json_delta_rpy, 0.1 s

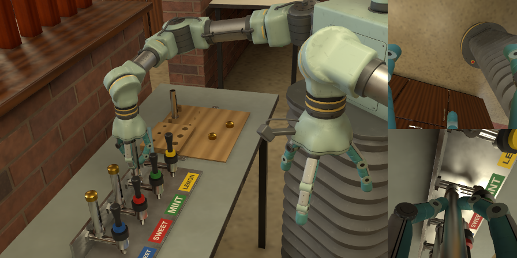R 522 -359 130, 0 0 -100, -44 90 0, 16, tips 0 -15 146, 14 8 146, -14 8 146. L 399 214 354, 0 0 -100, 0 -100 0, 142, tips 0 82 147, 71 -41 147, -71 -41 147. Base. Camera 862 665 849, -40 -76 -51, -87 50 -6

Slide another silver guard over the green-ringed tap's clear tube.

{"right": {"position": {"x": 0.8, "y": 0.3, "z": -0.6}, "grip": 0.01}}
